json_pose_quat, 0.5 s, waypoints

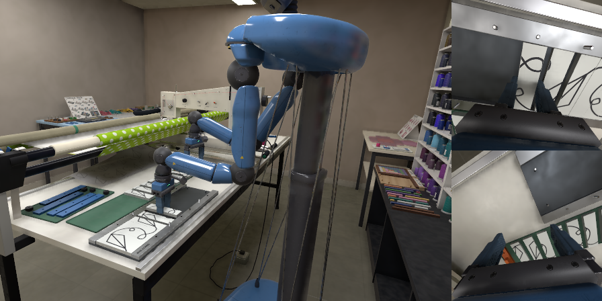R 491 27 997, 0 0 -100, 0 100 0, 94. L 340 362 891, 0 0 -100, -26 97 0, 38. Base. Camera -491 1052 1422, 58 -77 -25, -79 -61 5
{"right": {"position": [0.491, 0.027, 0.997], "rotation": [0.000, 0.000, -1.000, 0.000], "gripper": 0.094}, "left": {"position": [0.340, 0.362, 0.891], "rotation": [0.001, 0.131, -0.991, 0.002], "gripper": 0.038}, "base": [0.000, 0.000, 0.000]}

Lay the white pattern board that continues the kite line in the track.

{"right": {"position": [0.490, 0.027, 0.997]}, "left": {"position": [0.338, 0.368, 0.879], "gripper": 0.030}}
